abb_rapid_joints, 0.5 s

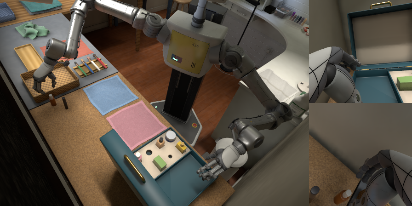R joints 79 95 -101 106 61 -38 63, 632 -558 131, 0 0 -100, 97 -26 0, 46, tips 13 19 134, 26 82 135, 7 82 136, -11 43 71. L joints 10 64 -9 124 58 -41 45, 615 323 151, 27 -54 -80, -94 5 -34, 104, tips 9 10 133, 25 -112 135, 6 -113 135, -11 -113 131. Torso joints 642. Base. Camera 1119 235 1016, -61 -23 -76, -46 88 11
T_ROB_R: MoveAbsJ [79.2,95.0,-100.6,106.2,60.7,-37.9,63.2], vmax, fine, tool0;
T_ROB_R: g_MoveTo 46.2;
T_ROB_R: Set_thumb [13.5,19.4,134.1];
T_ROB_R: Set_index [25.8,81.7,135.0];
T_ROB_R: Set_middle [6.7,81.9,135.6];
T_ROB_R: Set_ring [-10.6,43.4,71.1];
T_ROB_L: MoveAbsJ [10.2,63.6,-9.5,123.7,57.9,-41.1,44.7], vmax, fine, tool0;
T_ROB_L: g_MoveTo 103.7;
T_ROB_L: Set_thumb [8.8,10.0,133.1];
T_ROB_L: Set_index [24.9,-112.4,134.9];
T_ROB_L: Set_middle [6.5,-112.6,135.3];
T_ROB_L: Set_ring [-11.3,-113.3,131.3];
Set_torso [641.5];
Set_base [0.0,0.0,0.0];

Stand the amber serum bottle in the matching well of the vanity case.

T_ROB_R: MoveAbsJ [74.3,91.6,-103.5,103.8,51.1,-32.6,72.1], vmax, fine, tool0;
T_ROB_R: g_MoveTo 39.0;
T_ROB_R: Set_thumb [13.8,26.1,133.3];
T_ROB_R: Set_index [25.3,78.3,135.0];
T_ROB_R: Set_middle [6.7,78.3,134.9];
T_ROB_R: Set_ring [-10.6,43.4,70.1];
T_ROB_L: MoveAbsJ [10.2,63.7,-9.4,123.8,58.0,-41.2,44.7], vmax, fine, tool0;
Set_torso [640.4];
Set_base [0.0,0.1,0.0];
